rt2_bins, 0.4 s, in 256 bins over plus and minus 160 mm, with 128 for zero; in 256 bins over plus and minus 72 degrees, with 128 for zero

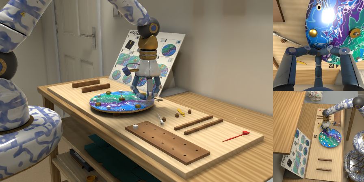R 519 -65 56, -1 1 -100, 50 87 0, 8, tips 0 -12 131, 11 6 132, -11 6 132. Base. Camera -52 -783 355, 57 78 -28, 81 -59 -1

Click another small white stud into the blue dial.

0 128 128 118 128 128 128 255 128 128 128 128 128 128 128 128 128 128 128 128
